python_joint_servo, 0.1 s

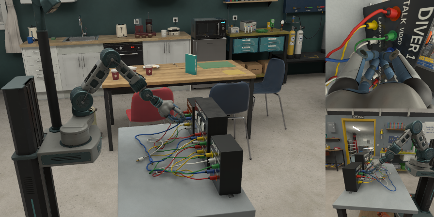R joints -80 67 33 115 10 -17 57, 634 236 133, 77 1 -64, 46 -70 54, 8, tips 0 -15 159, 10 0 159, 0 11 159, -14 0 158. Torso joints 590. Base. Camera 348 -1524 862, 9 93 -35, 99 -11 -3
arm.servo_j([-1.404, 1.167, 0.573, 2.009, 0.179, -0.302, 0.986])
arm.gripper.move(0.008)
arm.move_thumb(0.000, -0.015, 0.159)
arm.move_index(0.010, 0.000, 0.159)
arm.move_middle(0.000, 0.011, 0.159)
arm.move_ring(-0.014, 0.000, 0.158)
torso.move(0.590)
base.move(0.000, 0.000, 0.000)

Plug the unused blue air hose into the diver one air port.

arm.servo_j([-1.383, 1.149, 0.595, 1.976, 0.174, -0.286, 0.980])
arm.gripper.move(0.000)
arm.move_thumb(0.000, -0.013, 0.157)
arm.move_index(0.003, 0.000, 0.157)
arm.move_middle(0.000, 0.002, 0.157)
